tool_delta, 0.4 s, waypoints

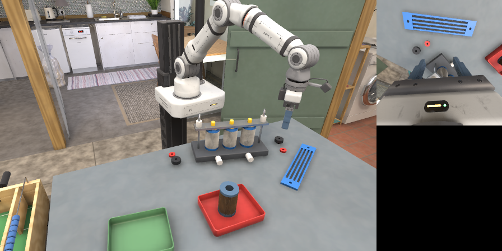R 352 415 737, -1 100 1, -43 0 -90, 71. Camera 583, 0 51 86, 100 0 0

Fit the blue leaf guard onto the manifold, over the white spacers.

R550516549499501401501
